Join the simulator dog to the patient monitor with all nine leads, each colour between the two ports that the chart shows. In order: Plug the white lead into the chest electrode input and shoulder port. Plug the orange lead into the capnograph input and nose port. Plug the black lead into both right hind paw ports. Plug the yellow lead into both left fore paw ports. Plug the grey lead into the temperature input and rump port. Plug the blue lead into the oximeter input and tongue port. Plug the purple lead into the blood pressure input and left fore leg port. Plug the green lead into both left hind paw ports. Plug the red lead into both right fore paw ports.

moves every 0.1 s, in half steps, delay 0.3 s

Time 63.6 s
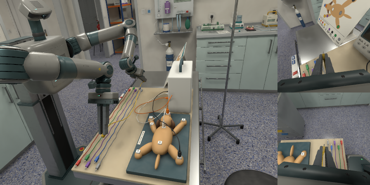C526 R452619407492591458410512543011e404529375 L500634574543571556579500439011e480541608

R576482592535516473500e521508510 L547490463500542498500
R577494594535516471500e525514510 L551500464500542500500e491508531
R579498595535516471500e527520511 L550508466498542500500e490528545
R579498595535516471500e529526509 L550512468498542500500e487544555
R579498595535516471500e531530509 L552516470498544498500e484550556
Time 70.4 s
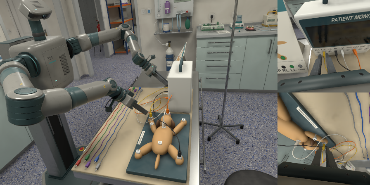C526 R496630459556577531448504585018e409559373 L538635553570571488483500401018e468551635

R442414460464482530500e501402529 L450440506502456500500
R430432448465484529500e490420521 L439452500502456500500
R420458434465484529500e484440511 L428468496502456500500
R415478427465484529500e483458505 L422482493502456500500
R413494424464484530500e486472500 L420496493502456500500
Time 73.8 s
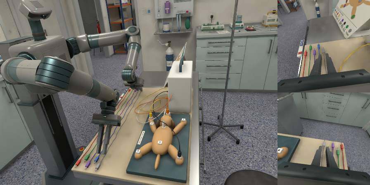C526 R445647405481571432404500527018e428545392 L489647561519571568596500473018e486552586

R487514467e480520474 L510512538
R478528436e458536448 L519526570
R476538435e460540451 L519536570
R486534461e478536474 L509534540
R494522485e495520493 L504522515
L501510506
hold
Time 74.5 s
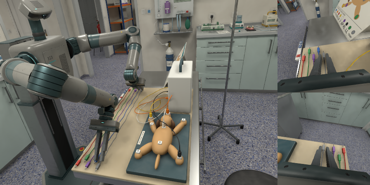C526 R443650398481571432404500527018e423549385 L491650569519571568596500473018e485553593

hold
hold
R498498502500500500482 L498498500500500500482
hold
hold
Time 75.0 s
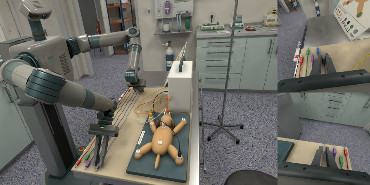C526 R442654394481571432404500527018e422551384 L492654572519571568596500473018e485555594

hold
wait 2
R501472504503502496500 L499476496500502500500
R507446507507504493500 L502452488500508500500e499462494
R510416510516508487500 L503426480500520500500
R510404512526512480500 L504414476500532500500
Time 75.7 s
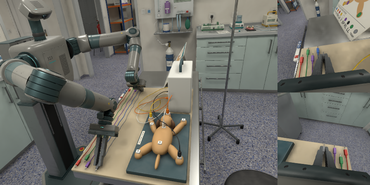C526 R442654395481571432404500527011e422551384 L492654572519571568596500473011e485555594

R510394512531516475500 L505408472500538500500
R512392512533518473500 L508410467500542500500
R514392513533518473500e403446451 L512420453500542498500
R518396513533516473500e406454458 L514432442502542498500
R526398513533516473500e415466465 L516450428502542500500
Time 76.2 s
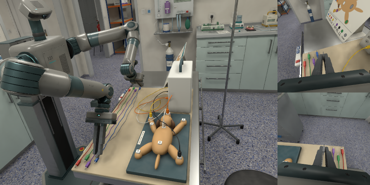C526 R444637397485582444406507534011e410539376 L493639568531571563590500456011e484543595

R538404513533516473500e429476474 L518468416500542500500
R559418512535516473500e452488484 L519486410500542500500
R577436511533516473500e471498489 L520500408498544500500
R594460510533516473500e489510492 L521506410500544500500
R602476509533516471500e501520494 L521510410498544500500
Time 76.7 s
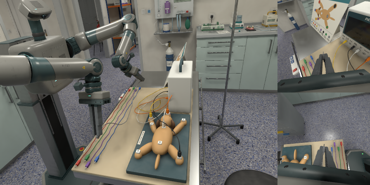C526 R449614399498595469414515549011e389529366 L497625554550571550571500430011e482532589

R604490507533516471500e509528495 L519510410498544500500
R605496506533516471500e511532496 L517512410498544500500
R607498506533518471500e513534496 L517510410498544500500
R607500506533518471500e515538496 L519510410498544500500
R606508508533516471500e520540499 L525512411498542500500
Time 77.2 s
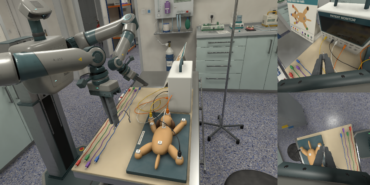C526 R470605401515599494424516563011e385531364 L502626533564571531544500410011e483531578

R602520509534516469500 L529516414500542500500
R590540509534516469500 L538518419500544500500
R572562508533518471500 L549522429498544500500e507528517
R549584510533518471500 L562530448498544500500e512546549
R534594516533516471500 L568540467498542500500e514566571
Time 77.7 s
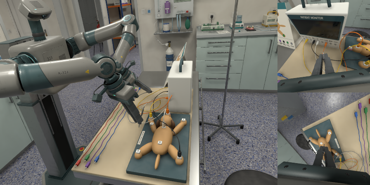C526 R494606403536592516436512576011e389539364 L508630512570571509512501401011e483533572

R529588521529514474500 L562544482498536500500e512574573
R529572523524510480500 L546544494498528500500
R523548520514506488500 L529536499
R514530514 L514524500498508500500
R507512507
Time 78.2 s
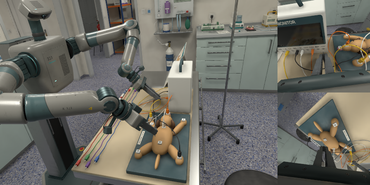C526 R506621404555578531448504585011e387555361 L519636501569571488482501402011e485542580

hold
L499500504
hold
hold
hold
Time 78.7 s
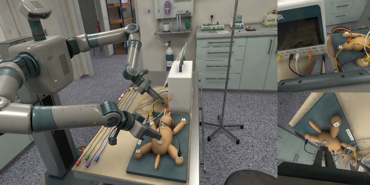C526 R510630407562571535451500587011e389561361 L525643500568571481472500404011e486548584

hold
R497496506
L499496504
hold
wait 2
R500506502 L506500501
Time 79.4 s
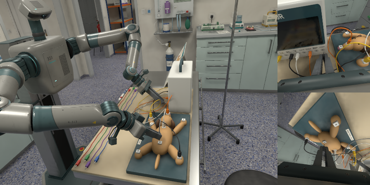C526 R510630407561571535451500587011e389561361 L525643500568571481472500404011e486548584

R500514502 L514500498
R499518504 L519500497
R499516504 L517498497
R497514504 L514498498
R498514502 L512496498
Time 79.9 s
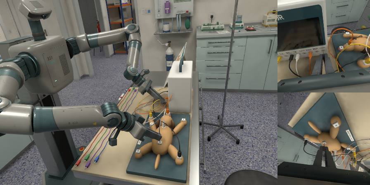C526 R510632407561571535451500587011e389561362 L526643500568571481472500404011e486548584

L512498498
hold
hold
R498502502
hold
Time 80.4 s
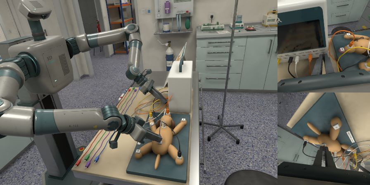C526 R510634407562570535451500587011e389563362 L529643499567571481472500404011e486548583

R498504502 L504498501
R498512502 L511496498
R498520502 L517496495
R498526502 L521496493
R498530502 L524496492
R498530502
R497522504
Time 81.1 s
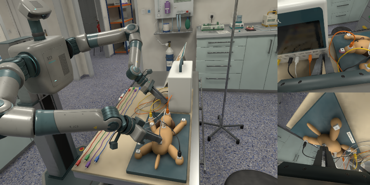C526 R510635407563570535451500587011e389564362 L530643499567572481472500404011e486548583

R497512504 L509496497
R497502504e510490504 L502496498
R497498504e510488504 L498496500
R497494504 L494496501
L494496501498500498500
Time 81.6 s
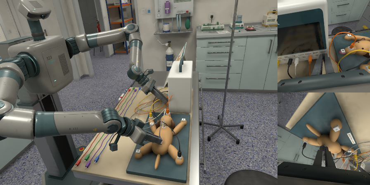C526 R510636407563569535451501587011e389565362 L531643498567572481473500404011e486548582

R498492502
hold
hold
R498494502500502498510 L494496501500500500510
R498494502500502498507 L494496501500500500507
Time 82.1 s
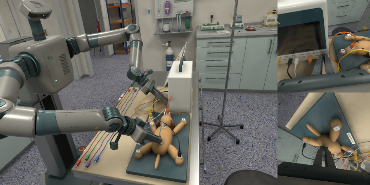C526 R510636407561571535451500587011e390563362 L531643498568571481473500404011e486548583

hold
R497498504
R496496501 L497496504
R483480495495498503500 L485482508500498500500
R464458484493496507500 L465462512500494500500
